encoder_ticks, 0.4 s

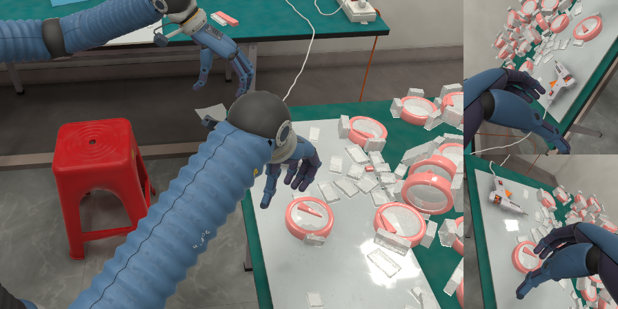R joints 86 25 -61 77 69 -76 6, 926 -69 155, -4 -4 -100, 77 64 -6, 60, tips 15 4 143, 23 79 142, 6 79 142, -11 79 137. L joints 71 41 -42 98 55 -86 22, 846 259 159, 0 0 -100, -95 31 0, 89, tips 15 11 141, 23 -93 142, 6 -93 142, -11 -94 138. Torso joints 232. Camera 777 -582 742, 9 72 -69, 99 -12 1
3032,2332,1349,2919,2832,1183,2114,60,15,4,143,23,79,142,6,79,142,-11,79,137,2857,2509,1568,3162,2679,1074,2294,89,15,11,141,23,-93,142,6,-93,142,-11,-94,138,232

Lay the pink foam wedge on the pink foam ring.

3032,2365,1357,2974,2846,1160,2137,61,15,3,143,23,79,142,6,79,142,-10,80,137,2857,2508,1568,3161,2679,1074,2294,89,15,11,141,23,-92,142,6,-94,142,-11,-94,137,232
